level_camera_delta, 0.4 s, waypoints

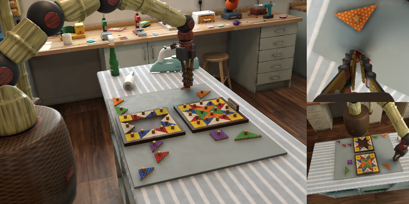R 123 546 1390, 0 100 0, -70 0 -71, 9. Base. Camera 597, -3 42 91, 100 7 0

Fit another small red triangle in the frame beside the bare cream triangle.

R480470460499500500491 B500500500
